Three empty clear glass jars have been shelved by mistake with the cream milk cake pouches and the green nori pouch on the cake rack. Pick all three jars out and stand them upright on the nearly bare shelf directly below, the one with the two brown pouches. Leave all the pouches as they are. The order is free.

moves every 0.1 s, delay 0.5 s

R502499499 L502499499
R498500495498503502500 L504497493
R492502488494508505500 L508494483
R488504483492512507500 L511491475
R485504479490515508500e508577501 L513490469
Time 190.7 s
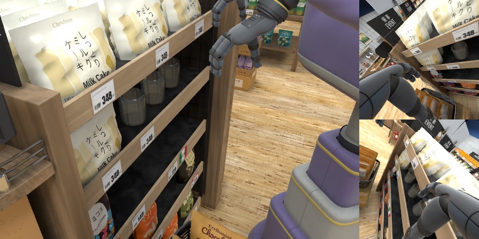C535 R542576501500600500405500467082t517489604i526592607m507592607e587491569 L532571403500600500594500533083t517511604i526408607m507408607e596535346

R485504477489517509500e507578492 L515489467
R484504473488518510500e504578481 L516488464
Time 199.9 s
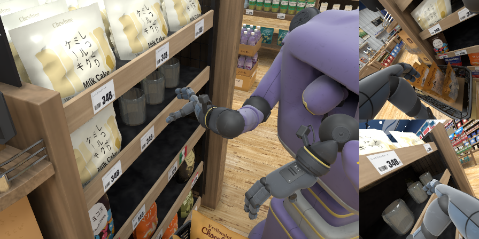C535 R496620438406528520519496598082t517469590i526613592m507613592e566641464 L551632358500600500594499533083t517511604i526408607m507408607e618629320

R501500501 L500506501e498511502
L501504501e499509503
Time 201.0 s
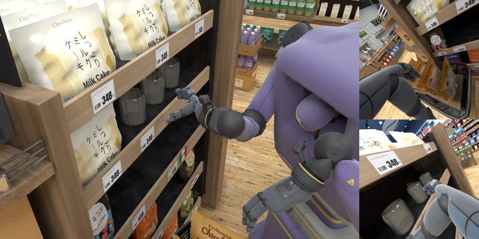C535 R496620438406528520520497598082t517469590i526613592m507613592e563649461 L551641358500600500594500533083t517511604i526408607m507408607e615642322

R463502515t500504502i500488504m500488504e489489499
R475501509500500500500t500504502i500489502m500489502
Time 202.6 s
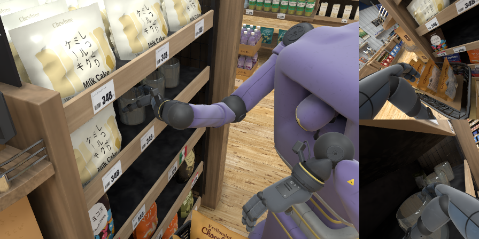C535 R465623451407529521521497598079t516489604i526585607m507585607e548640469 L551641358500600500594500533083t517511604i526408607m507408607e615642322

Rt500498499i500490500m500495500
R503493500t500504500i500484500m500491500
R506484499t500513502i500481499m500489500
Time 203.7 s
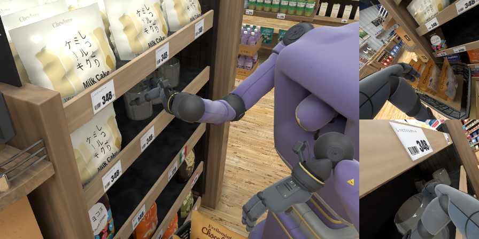C535 R476614446406529521521497598076t516490604i526582607m507582607e547639468 L551641358500600500594500533083t517511604i526408607m507408607e615642322

R515547506500490501500e514528537
R508551511500488500500e511525544
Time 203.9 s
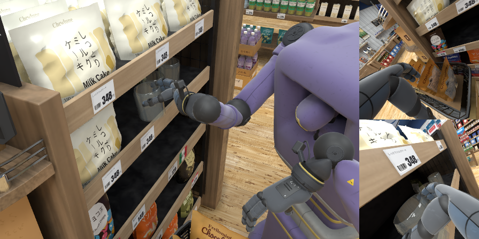C535 R487614442406529521521497598076t516491604i526582607m507582607e555643462 L551641358500600500594500533083t517511604i526408607m507408607e615642322

R505551511500488499500e523524537
R505551511500488500500e530522533
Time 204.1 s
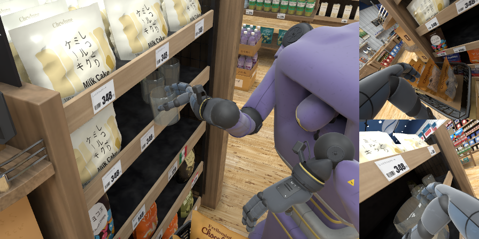C535 R496616438406529519519497598076t516491604i526582607m507582607e563648459 L551641358500600500594500533083t517511604i526408607m507408607e615642322

R506551512500488500500e527517535
R505551512500488500500e521512537
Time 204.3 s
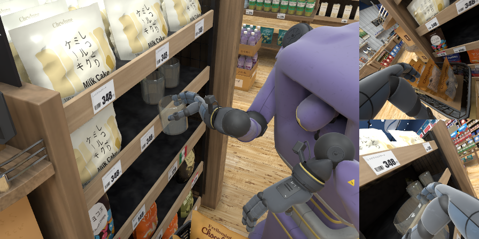C535 R500627439405528512511497599076t516491604i526582607m507582607e566654467 L551641358500600500594500533083t517511604i526408607m507408607e615642322

R502550512500489500500e516508536
R498549513500489500500e511504534
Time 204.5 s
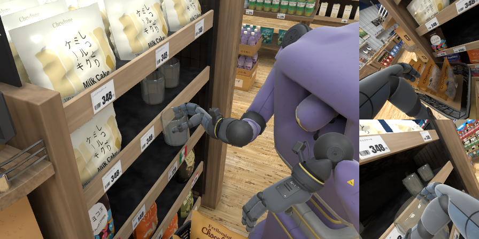C535 R500639441404529503502497600076t516491604i526582607m507582607e571660476 L551641358500600500594500533083t517511604i526408607m507408607e615642322

R489543516500489500500
R475532519500492500500t501519503
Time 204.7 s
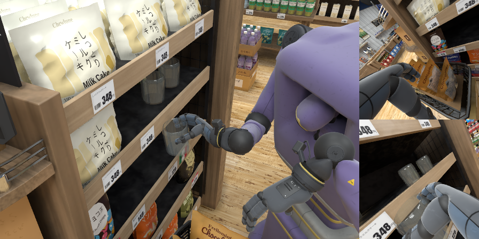C535 R502650443404529494493497600076t516491604i526582607m507582607e577664484 L551641358500600500594500533083t517511604i526408607m507408607e615642322

R465519520500494500500
R459508519500495500500
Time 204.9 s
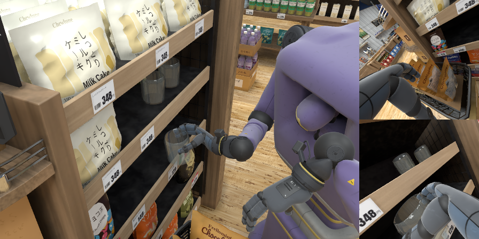C535 R502662446405528485484497599076t516491604i526582607m507582607e581666492 L551641358500600500594500533083t517511604i526408607m507408607e615642322

R457502519500495500500
R457501518500495500500
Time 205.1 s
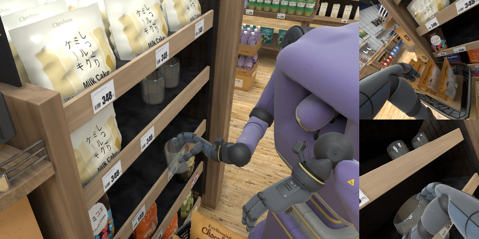C535 R500672449407528477475497597076t516491604i526582607m507582607e582666500 L551641358500600500594500533083t517511604i526408607m507408607e615642322

R463504516500496500500e484493501
R472510513500497500500e491497494
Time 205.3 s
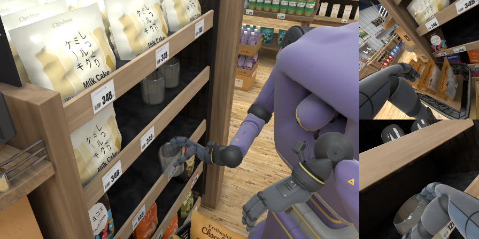C535 R492678453408528473471497596076t516490604i526582607m507582607e579665503 L551641358500600500594500533083t517511604i526408607m507408607e615642322

R483515507t502518503e498501488
R493516503e501502487
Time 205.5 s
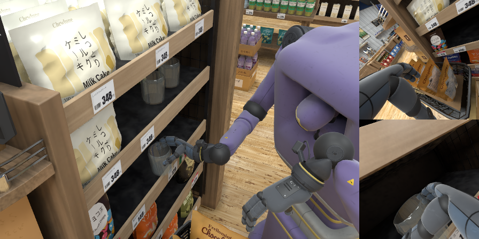C535 R482679457409528469467497594076t516490604i526582607m507582607e575663506 L551641358500600500594500533083t517511604i526408607m507408607e615642322

R499514501e502502489 L501499500
R501512501e503503489
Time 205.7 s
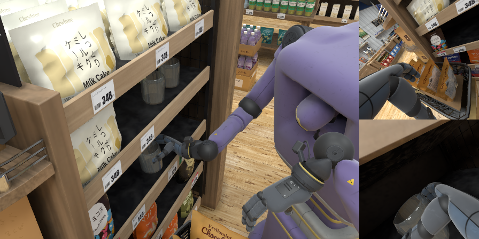C535 R473680461410528466464497593076t516490604i526582607m507582607e571661506 L551641358500600500594500533083t517511604i526408607m507408607e615642322

R501509500e503503490
hold
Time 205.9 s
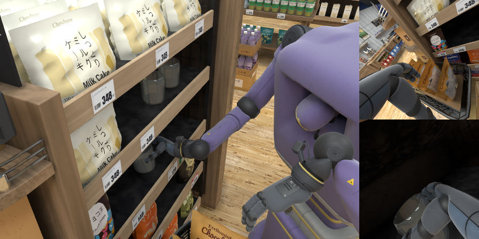C535 R469684462411528465463497593076t516490604i526582607m507582607e570661504 L551641358500600500594500533083t517511604i526408607m507408607e615642322

hold
Rt498518502
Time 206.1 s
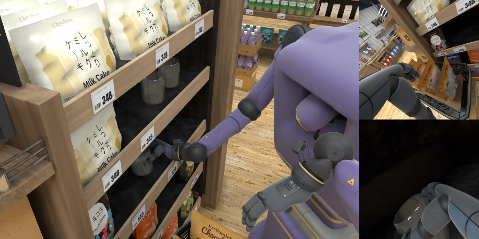C535 R468687462411528465463497593076t517490604i526582607m507582607e571662502 L551641358500600500594500533083t517511604i526408607m507408607e615642322

hold
Rt499509502i500490500m500494500
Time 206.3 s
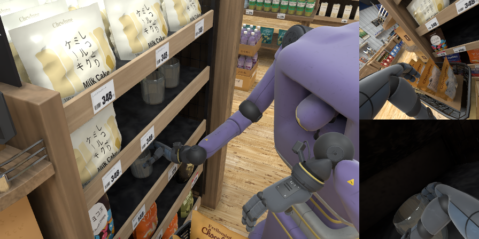C535 R468690462411528465463497593076t518490604i526582607m507582607e572662500 L551641358500600500594500533083t517511604i526408607m507408607e615642322

Rt500499500i500499500m500499500
Rt500497500i500502500m500502500
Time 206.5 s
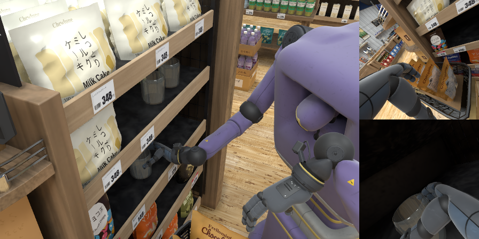C535 R469690462411528465463497593076t518490604i526582607m507582607e572663500 L551641358500600500594500533083t517511604i526408607m507408607e615642322

Rt500496499i500504500m500504500
R501498500t500495498i500512499m500512499
Rt499488492i500525489m500522491
Rt498483487i500526485m500523487
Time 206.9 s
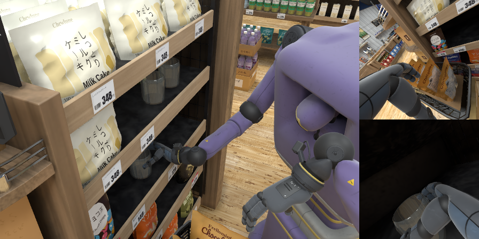C535 R469690462411528465463497593078t519489604i526583607m507583607e572663500 L551641358500600500594500533083t517511604i526408607m507408607e615642322

Rt498487489
Ri500509493m500509493
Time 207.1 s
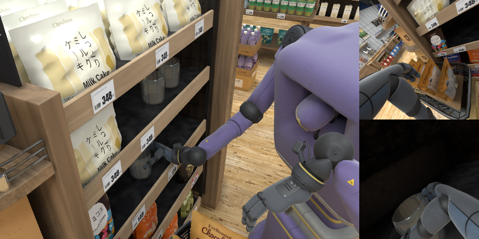C535 R469690462411529465463497593082t519486603i526584607m507584607e572663500 L551641358500600500594500533083t517511604i526408607m507408607e615642322

R501498501t500498497
R508497504
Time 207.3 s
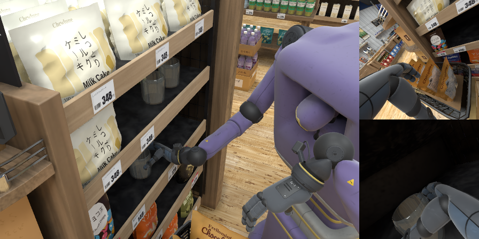C535 R469690462411529465463497593082t519482601i526595605m507595605e572663500 L551641358500600500594500533083t517511604i526408607m507408607e615642322

R518496507
R532494504
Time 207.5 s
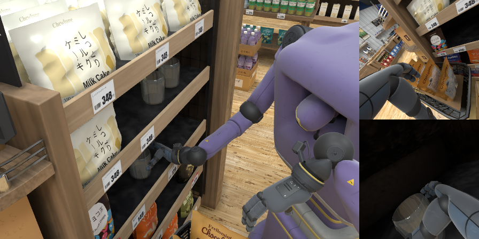C535 R469690462411529465463497593082t517471593i526610595m507610595e572663500 L551641358500600500594500533083t517511604i526408607m507408607e615642322

R542493498
R547493489
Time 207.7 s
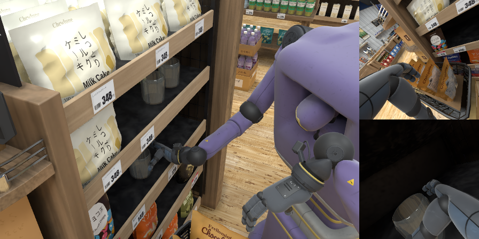C535 R469690462411529465463497593082t517469591i526613593m507613593e572663500 L551641358500600500594500533083t517511604i526408607m507408607e615642322

R547492481e527506500
R546491478
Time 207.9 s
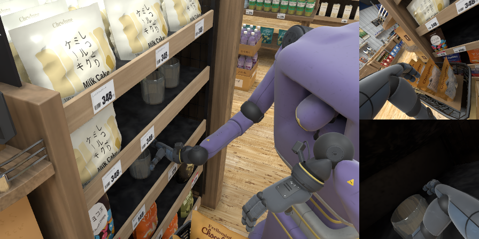C535 R472689464411529465463497593082t517469590i526613592m507613592e576664503 L551641358500600500594500533083t517511604i526408607m507408607e615642322

R545488479
R538476487500503500500
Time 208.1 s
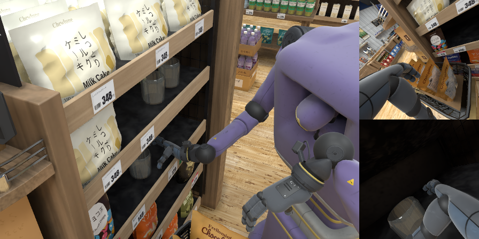C535 R481688463411529465463497593082t517469590i526613592m507613592e582666506 L551641358500600500594500533083t517511604i526408607m507408607e615642322

R528463496500508501500
R516455505500512501500e507502486
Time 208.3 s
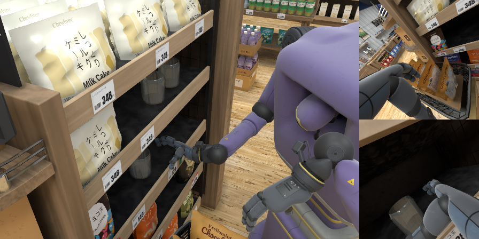C535 R492686459411529465463497593082t517469590i526613592m507613592e589667506 L551641358500600500594500533083t517511604i526408607m507408607e615642322

R507451511500513501500e497501484
R501450513500514501500e484500487
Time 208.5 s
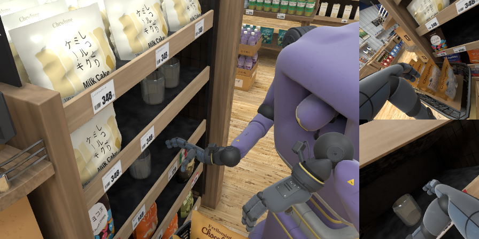C535 R502684455411529465463497593082t517469590i526613592m507613592e595668505 L551641358500600500594500533083t517511604i526408607m507408607e615642322

R501451514499514501500e477499486
R501451514499514501500e479498480
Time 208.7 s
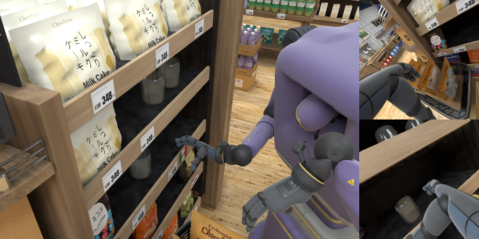C535 R508676454409528470468496595082t517469590i526613592m507613592e600669503 L551641358500600500594500533083t517511604i526408607m507408607e615642322

R501450514500515501500e481497474
R501449514500515502500e478495472
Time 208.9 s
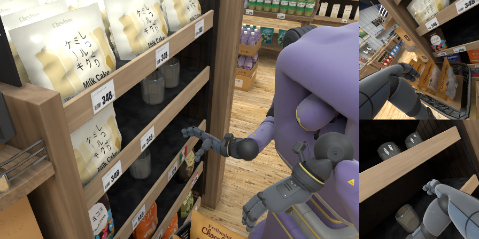C535 R510665456406528480478496597082t517469590i526613592m507613592e600669499 L551641358500600500594500533083t517511604i526408607m507408607e615642322

R500450515500514502500e474493472
R495455516500512501500e471491477
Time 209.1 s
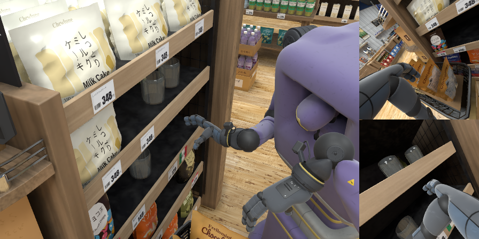C535 R510654460404527490489497599082t517469590i526613592m507613592e595669497 L551641358500600500594500533083t517511604i526408607m507408607e615642322

R489460518500510501500e469488483
R485472517500506501500
